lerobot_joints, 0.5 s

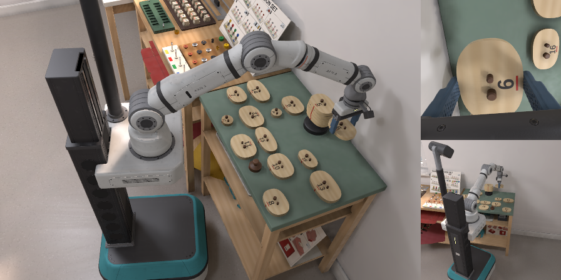R joints -1 53 62 0 65 72, 753 5 143, 0 -1 -100, -95 -32 0, 78. Torso joints 486. Base. Camera 183 -897 1156, 6 65 -76, 100 -8 1
{"j1.pos": -0.5, "j2.pos": 52.7, "j3.pos": 62.3, "j4.pos": -0.3, "j5.pos": 64.9, "j6.pos": 72.0, "grip.pos": 71, "t1.pos": 486.5, "forward.pos": 0.0, "left.pos": 0.0, "turn_left.pos": 0.0}

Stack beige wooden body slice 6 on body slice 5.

{"j1.pos": -9.7, "j2.pos": 48.5, "j3.pos": 65.3, "j4.pos": 0.2, "j5.pos": 66.2, "j6.pos": 82.0, "grip.pos": 61, "t1.pos": 486.4, "forward.pos": 0.0, "left.pos": 0.0, "turn_left.pos": 0.0}
